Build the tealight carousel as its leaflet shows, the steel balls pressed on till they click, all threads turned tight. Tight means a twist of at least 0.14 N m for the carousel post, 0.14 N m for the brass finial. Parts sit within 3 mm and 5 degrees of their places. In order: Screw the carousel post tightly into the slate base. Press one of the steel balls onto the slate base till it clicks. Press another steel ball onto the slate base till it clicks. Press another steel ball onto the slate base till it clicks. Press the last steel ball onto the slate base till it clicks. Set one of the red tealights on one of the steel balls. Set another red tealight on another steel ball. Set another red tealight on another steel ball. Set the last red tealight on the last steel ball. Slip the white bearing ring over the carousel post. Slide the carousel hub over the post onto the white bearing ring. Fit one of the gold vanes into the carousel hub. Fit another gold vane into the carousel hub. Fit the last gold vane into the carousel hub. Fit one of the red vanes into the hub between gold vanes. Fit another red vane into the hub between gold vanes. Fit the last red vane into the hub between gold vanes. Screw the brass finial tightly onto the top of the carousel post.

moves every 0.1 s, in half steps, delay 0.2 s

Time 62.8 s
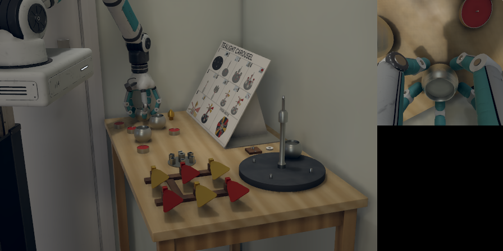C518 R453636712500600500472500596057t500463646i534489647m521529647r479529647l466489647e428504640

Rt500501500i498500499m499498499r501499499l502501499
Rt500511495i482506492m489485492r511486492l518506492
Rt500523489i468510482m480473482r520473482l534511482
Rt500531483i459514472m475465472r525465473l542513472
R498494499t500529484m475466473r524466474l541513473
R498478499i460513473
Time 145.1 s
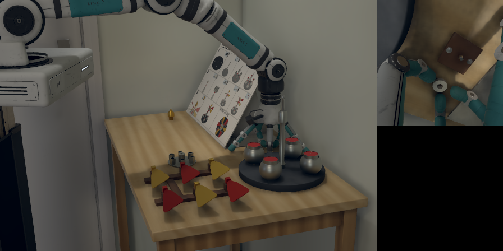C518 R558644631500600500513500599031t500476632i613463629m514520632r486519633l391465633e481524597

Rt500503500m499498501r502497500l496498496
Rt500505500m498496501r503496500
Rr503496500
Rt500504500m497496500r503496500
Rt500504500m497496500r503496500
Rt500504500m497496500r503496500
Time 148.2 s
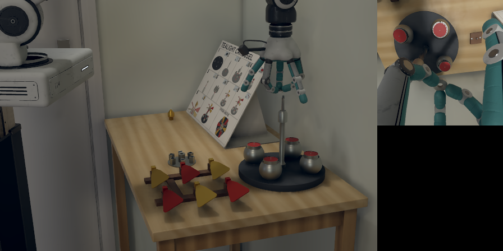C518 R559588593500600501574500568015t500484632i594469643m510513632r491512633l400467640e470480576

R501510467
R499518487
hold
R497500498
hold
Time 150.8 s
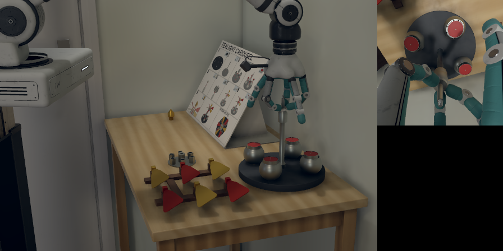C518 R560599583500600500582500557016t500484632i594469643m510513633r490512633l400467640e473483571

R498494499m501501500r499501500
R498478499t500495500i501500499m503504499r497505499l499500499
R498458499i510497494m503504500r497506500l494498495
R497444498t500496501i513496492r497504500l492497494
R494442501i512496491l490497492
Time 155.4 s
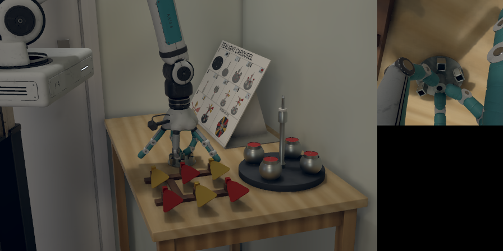C518 R491640608500600500520500598016t500484632i609465633m509513632r491513632l390464631e463480593

R520430489500516500500i496501503l506502505
R540416481500526500500i497501502l506502504
R557414474500528500500i498501502l506502504
R568420471500530500500l507502504
R574422473500530500500i498501501l507502504
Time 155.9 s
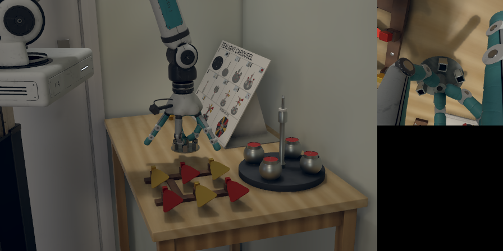C518 R497624605500600500533500594015t500485632i601467639m509512632r491513632l400467639e456468585

R577424475500530500500i499500501l507502504
R577424475500530500500
R577426475500530500500l504502502
R577426475500530500500
R579428477498530499500
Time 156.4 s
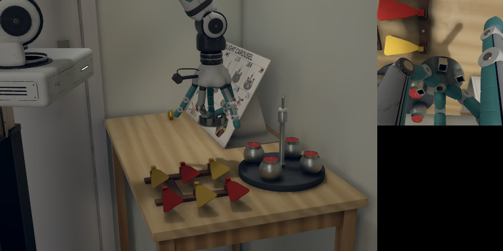C518 R516605599500600501556499583015t500485632i597468642m509512632r491513632l408470644e453464578

R580430475498530499500
R581434473500530500500
R586442467500532500500
R588450463500530500500
R582468462500526500500
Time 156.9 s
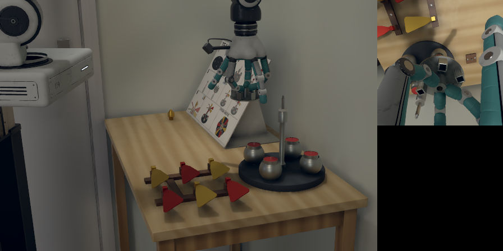C518 R541585592500600500579500561015t500485632i598468641m509512632r491513632l410471645e458467573

R571488464500524500500
R546510476499514497500
R519520486499504497500
R503514495
hold
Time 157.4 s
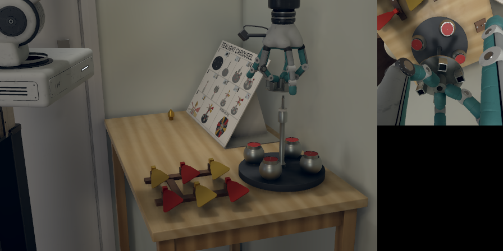C518 R559582584499600500590501544015t500485632i598468641m509512632r491513632l410471645e467476570

hold
hold
hold
R496504499500494500500
R496508499500490500500
R498512499500492500500
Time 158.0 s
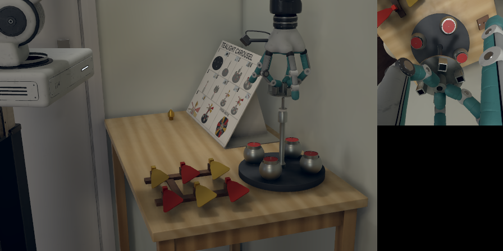C518 R559583583500600500590500545015t500485632i598468641m509512632r491513632l410471645e468477570

R498510499
R498510499
R497512498m496496497r504496497l501500500
R497518498
R497526498
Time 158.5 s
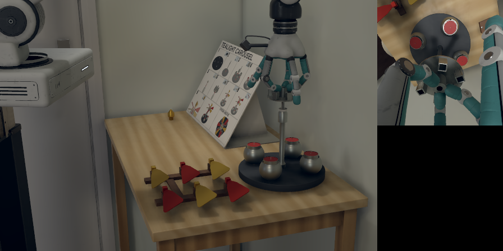C518 R559586584500600500587500549014t500485632i598468641m509512632r491513632l410471645e469478571

R498522499
R498518499
R497510498
R497506498
hold
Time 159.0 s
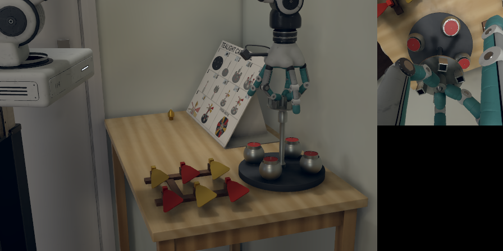C518 R559592584500600500587500549015t500485632i598468641m509513633r491513632l411471645e471480571

hold
hold
R498498499500498500500t500503498i501500499m498497498r503498498
R498498499500496500500t500500501i501500500m500499500r500499500
Rt500499500m500501500r500501500
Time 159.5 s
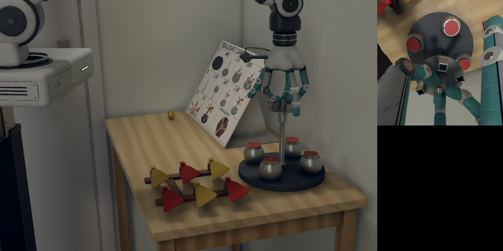C518 R559593584500600500587500550015t500485632i598468642m509513633r491513632l411471645e471481571

R497498498501498498500m500501500r499501500
R497498498501496498500t500499499m501501500
R497496498500496500500m501502500r499502500l498499499
R498484499t500497500m502503500r499503500
R498472499t500498500
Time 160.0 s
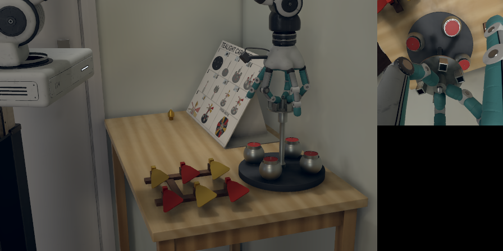C518 R559593584500600500585500552018t500483632i598468641m510514633r489514632l411471645e471480571

R497464498i507498495r499501500l490497495
R497464498t500499500i510497492m501500500l487496492
R498476499l487496492
Ri509497493l488496491
hold
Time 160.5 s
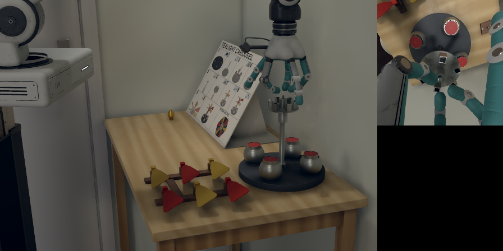C518 R559586584500600500585500552023t500480632i606466635m512516633r488516632l399467638e469478571

Ri505498496l493498494
Rt500499501r500501501
Rt500492507m505507506r495507507l497499498
Rt500473515m517524515r483524516
Rt500449516m532544516r468544516l499499499
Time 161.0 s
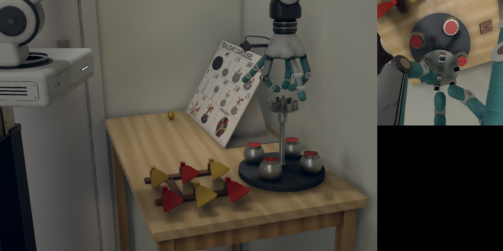C518 R559586584500600500585500552027t500478634i612463630m513517634r487517634l389464630e469478571

Rt500445508m533545508r467545508
Rt500457499m523532499r477532499l499500499
Rt500477496m514519496r487519496l499500499
hold
hold
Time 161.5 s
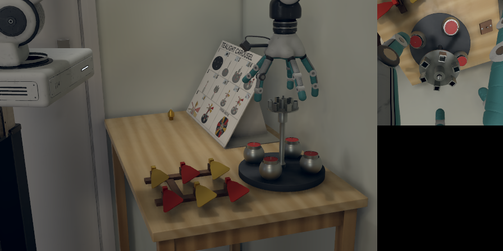C518 R559586584500600500585500552154t500413647i612463630m550568648r451568648l388464629e469478571

Rr499501499
hold
R494496498t500505500m499498500r501498500
R486494500t500509500m497495500r503496500
R474490502500496500500t500511500m495493500r504493500
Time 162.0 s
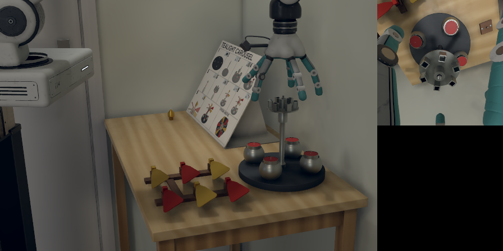C518 R559586584500600500585500552158t500411647i612463630m553573647r448572647l387464629e468477571

R467490506500478500500t500510500m494492500r505492500
R463490508500456500500t500508500m494492500r506492500
R464490510500436500500t500506500m494492500r506492500
R466490508500422500500t500504500m494492500r506492500
R466492508500418500500t500504500m494492500r506491500
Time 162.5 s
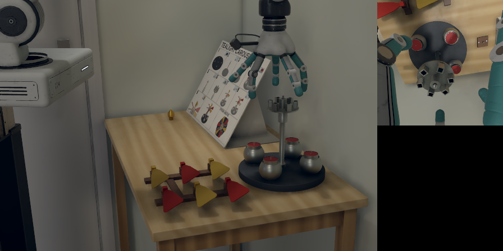C518 R552584586500600500571500571136t500425647i612463630m545562647r455562647l387464629e464473571

R467494506500416500500t500506500m494492500r506491500
R467494506500416500500t500507500m494492500r506491500
R467496506500416500500t500508500m494492500r507491500
R467498506500416500500t500507500m494491500r507491500
R466502503499416502500t500507500m493491500r507491500
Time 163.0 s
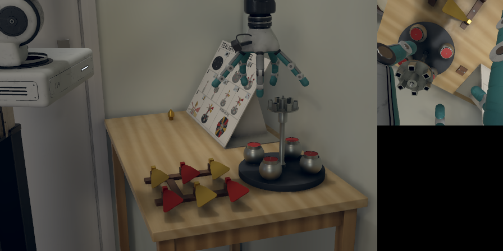C518 R544583588501600500501500600110t500434647i612463630m536550647r464549647l387464629e458467572

R464504502500416500500t500508500m493491500r507491500
R466506501500416500500t500508500m493491500r507491500
R467508502500416500500t500509500m493490500r507490500
R470510501500416500500t500509500m493490500r507490500
R468514500500416500500t500510500m493490500r507490500
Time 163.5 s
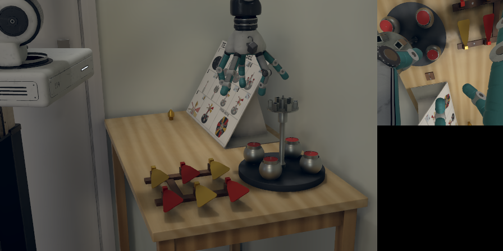C518 R534585589500600500424500564077t500447647i612463630m526536647r475535647l387464629e453462572

R468516497500422500500t500511499m493490499r507490499
R462526496500452500500t500511499m493490499r507490499
R456540494500482500500t500511500m493490500r507491500
R450558492t500511500m497496500r503496500
R447574488t500511501m497496500r503496500
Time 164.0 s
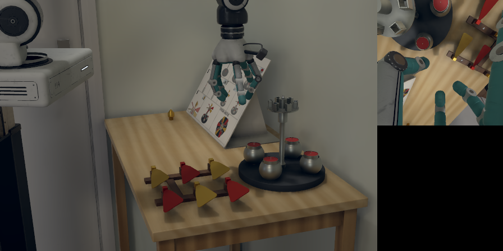C518 R525592589500600500401500516043t500464646i612463630m516521647r485520647l387464629e450461572

R451584486t500511500m498497499
R460586485t500502499m497496499r503496499
R469586486t500511494i499501501m492489494r507490494l503501503
R479582488t500503500i501500499m499500500r499500500l499500500
R487566491t500503499i501500499m499499499r501498499l500500501
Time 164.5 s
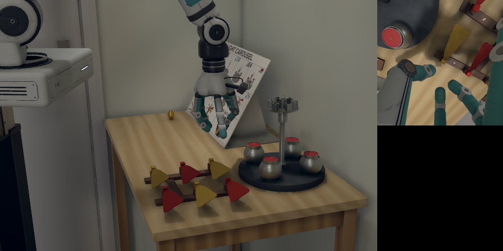C518 R514612586500600500401500516027t500475646i612463630m512516646r489516646l387464629e456465573

R493546495t500508497i499500500m496495497r504495497l504501504
R497524498t500499502i502499498m502503502r498503502l500499500
Rt500500501m501500501r500501501l500500499
Rt500495503i503499498m504506503r496506503l497499497
Rt500498501i504499497
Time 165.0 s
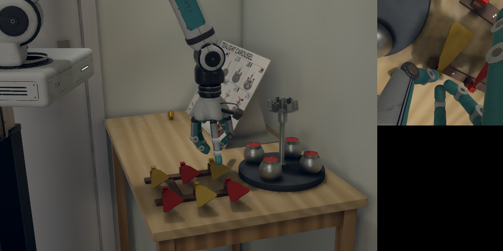C518 R512626585500600500401500516016t500482645i609465633m509512644r491512645l389464631e464473575

R498500499m502503501l496499496
R499514502l497499497
R499530502
R499534502
R500526500
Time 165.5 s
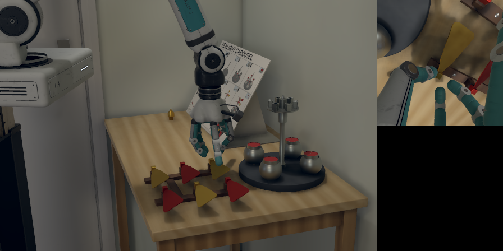C518 R512628585500600500401500516025t500479646i612464630m512517646r488516646l389464631e465474575

R497514498
R497502498
hold
hold
Rt500501500m499499500r501499500l498500498
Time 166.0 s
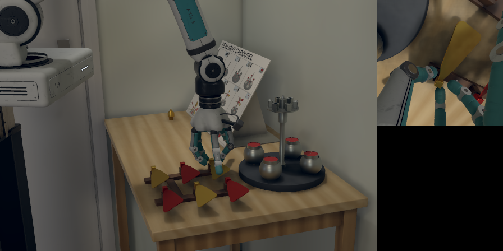C518 R512633586500600500401500516025t500479646i612464630m512517646r488516646l389464631e468479576

Rt500505500m497496500r503496500
hold
Rt500505500m497496500r503496500l498499498
Rt500505500m497496500r503496500
Rt500504500m497496500r500500499
Rt500499500m497496500r500500499
Rm497495500
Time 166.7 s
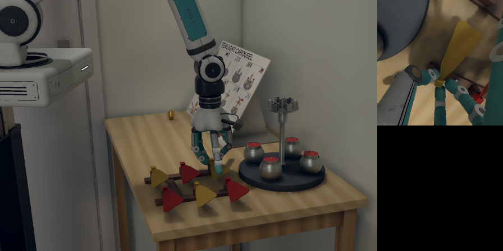C518 R512633586500600500401500516014t500485647i612464630m508512647r491513648l389464631e468478576

Rt500504498m499498498r502496498
Rt500509496i499500501m498496497r504494497l501500500
Rt500511496i495502504m497496496r505493497l504501504
Rt500509496i492502507m497495496l507502506
R498496499m496494496r504493496l506502505
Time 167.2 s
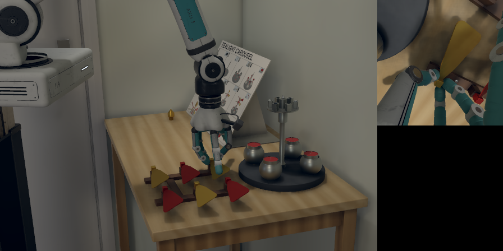C518 R512633586500600500401500516011t500487646i612464630m507510647r491513647l390464632e468479576

R498484499i494502505l506502504
R498472499i495502504r505492496l504502503
R497460498t500508495i496502503m496493496l503501502
R499452497i497501502l505502503
R512442493t500509495r505492495
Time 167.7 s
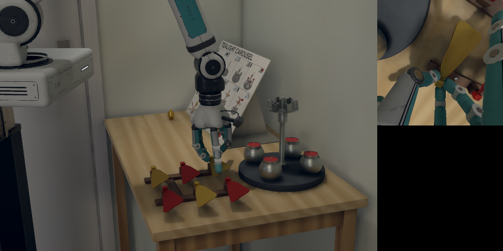C518 R512629586500600500401500516011t500487647i602467638m507510647r491513647l399467639e465475575

R522434489i498500501l504501503
R536424483i497501502m495493495l505501503
R546416478l503501502
R552414473t500511494i497501502r505492495l499500499
R556416471l499500499
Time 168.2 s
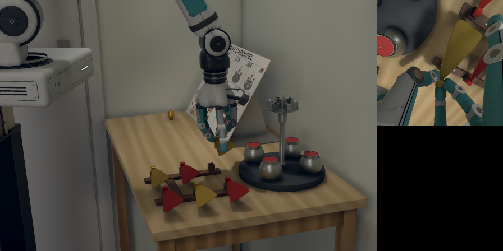C518 R519612583501600500401501516010t500487647i598468641m507509646r491512647l405469643e458466571

R559420470i499500500m494493495
R564424471r505491495l502501501
R567428473i499500500l503501501
R575434476i497501501
R582444483i496501502l503501501
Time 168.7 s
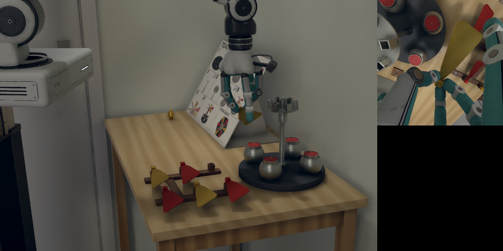C518 R533592576500600500401500516010t500487647i595469642m507509646r491512647l405469643e455464567

R586454491i496501502l503501501
R581472502i496501502
R570492511500500500500
R543510512
R517520507
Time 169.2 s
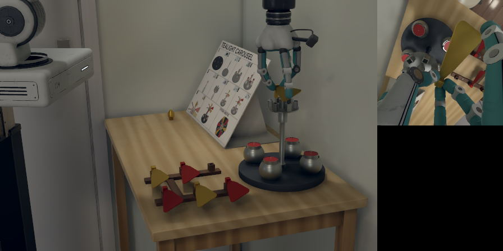C518 R558579574500600500401500516010t500487647i590470645m507509646r491512647l411471645e466475566

R502514501
hold
R497498498
hold
hold
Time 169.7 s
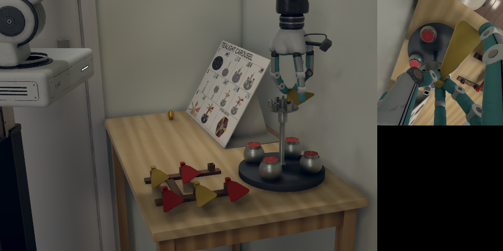C518 R562582575500600500401500516010t500487647i589471645m507509646r491512647l411471645e469478567

R498502499
R498504499
R497506498
R497506498
R498508496
R499508497
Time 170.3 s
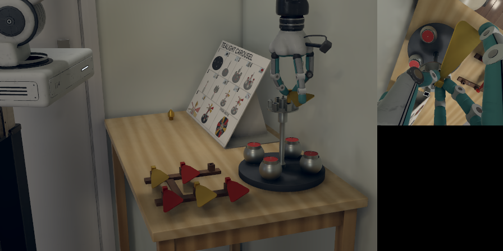C518 R562583575500600500401500516010t500487647i589471645m507509646r491512647l411471645e469478567

R498510499
R496512499
R497514498
R498512499
R498506499
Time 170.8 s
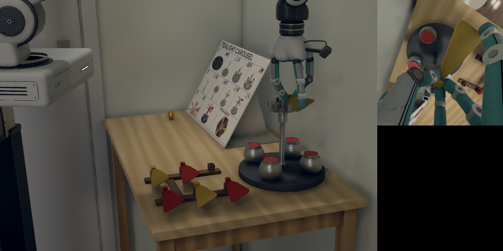C518 R562587575500600500401500516010t500487647i589471645m507509646r491512647l411471645e470480567

R498502499
R497500498
R497500498
hold
hold
